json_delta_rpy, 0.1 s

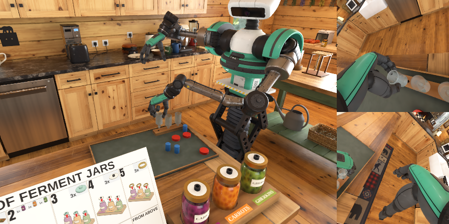R 432 -215 1271, -1 0 -100, 100 -7 0, 96, tips 15 -12 123, 21 106 124, 4 106 125, -13 107 122, -28 104 102. L 497 -55 1040, 0 -1 -100, -62 79 -1, 28, tips 16 -25 124, 24 -69 125, 6 -69 125, -10 -40 61, -21 -40 55. Base. Camera 966 781 1547, -47 -75 -46, -85 53 1

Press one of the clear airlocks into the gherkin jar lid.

{"left": {"position": {"x": -2.8, "y": 16.2, "z": 13.7}, "rotation": {"roll": 0.0, "pitch": -0.1, "yaw": 2.8}, "grip": 0.14, "thumb": {"thumb_x": -0.5, "thumb_y": -1.8, "thumb_z": -0.2}, "little": {"little_x": -0.1, "little_y": -0.9, "little_z": -0.5}}}
